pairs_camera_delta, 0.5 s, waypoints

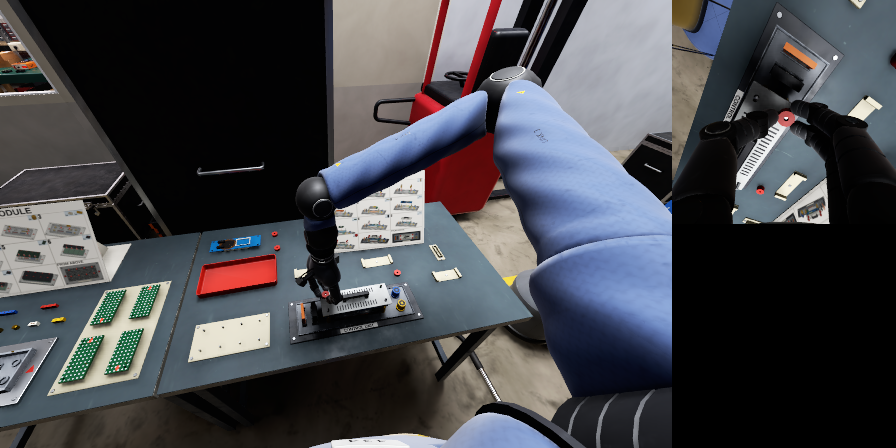R -32 213 754, 1 73 69, -63 -53 57, 15, tips 0 -19 177, 15 18 178, -15 19 178. Base. Head -12 43. Camera 774, 0 -73 -68

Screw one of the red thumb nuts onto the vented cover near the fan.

position x=+1 y=-7 z=-5 rotation rx=-0.6 ry=-39.1 rz=-37.1 grip=+11 thumb thumb_x=+0 thumb_y=-6 thumb_z=+0 index index_x=+0 index_y=+5 index_z=+0 middle middle_x=+0 middle_y=+4 middle_z=+0 | base forward=+0 left=+0 turn_left=+0.1 | head pan=-0.1 tilt=+0.0
